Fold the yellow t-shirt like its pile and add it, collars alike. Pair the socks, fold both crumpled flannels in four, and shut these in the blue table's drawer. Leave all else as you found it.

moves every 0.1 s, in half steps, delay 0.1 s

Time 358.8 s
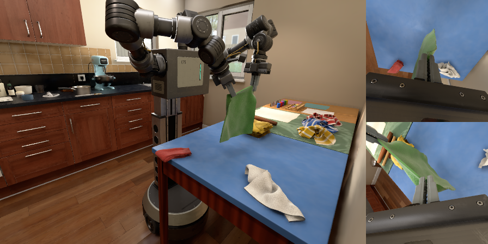C519 R555533432554576535508537407004e454473398 L587534463492599492568500427003e618459524

hold
R500502500 L500500500
R506508494498496499500 L503510495501498498500
R510518487497494501500 L509520489499498497500e494500491
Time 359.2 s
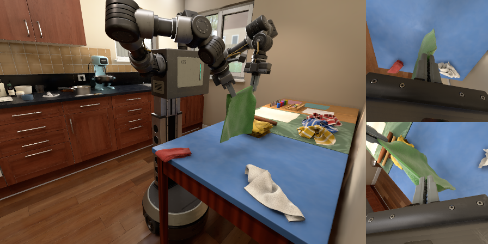C519 R555534432554576535509536407004e455474398 L587534462492599492569499427003e618459524

R516532482496490500500 L512534484498498496500e494500491
R518542478493486500500 L511544481e497508489
R513546482493486500500 L509548485496498495500
R507544488493486500500 L506548490496496495500
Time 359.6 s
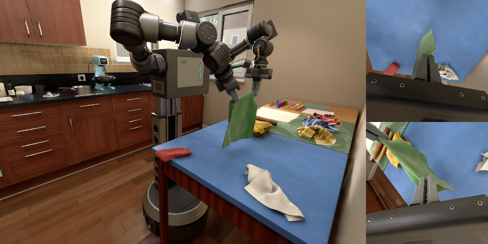C519 R558541428551578537516533407004e460476397 L589542459495599491569497428003e617461521

R501544498490486497500e514514497 L498546499492498493500
R494546506490484494500e507512497 L491546506489500491500
R485546514490484494500e499516495 L486546515488500488500
R479542520490486494500 L483542520488498488500
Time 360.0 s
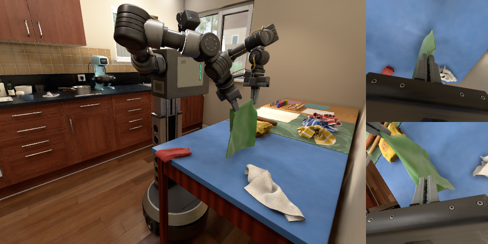C519 R557550429549579537526527407004e461480396 L588551460501599485569489429003e619465520

R478538522491486495500 L478538522490500489500
R476534525492486493500 L476532525490500489500
R472528527492488493500 L473528528492500490500
R471524529491488495500 L471524532492500490500
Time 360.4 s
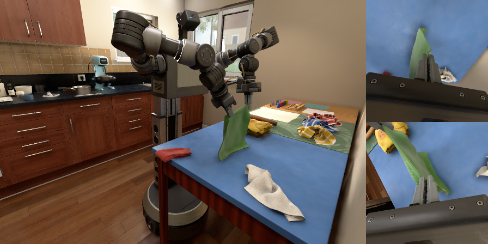C519 R553557434550579537535521409004e459483395 L583558464508597479569479430003e619468518

R467522531491488495500 L468522534491500492500
R468522534493488496500 L468522534491500492500
R468522534493488496500 L469522532492500493500
R469524532493490496500 L469524532495500492500
